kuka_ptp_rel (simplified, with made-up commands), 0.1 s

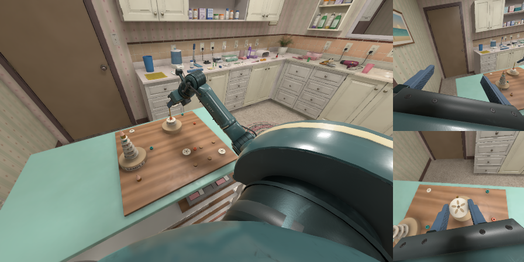R joints 36 38 -4 99 -141 85 5, 595 -374 1050, 72 5 -70, 8 -100 0, 43. L joints -3 58 69 136 -84 72 -14, 338 367 1315, 93 -35 -7, -35 -86 -38, 110. Torso joints 424. Base. Head -43 40. Camera 91 -58 1362, 56 -52 -64, -68 -73 0

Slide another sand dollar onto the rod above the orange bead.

R: PTP_REL {A1 1.60, A2 -0.74, A3 -1.19, A4 -2.30, A5 -0.58, A6 -0.85, A7 -0.47}
R: GRIP(40.9)
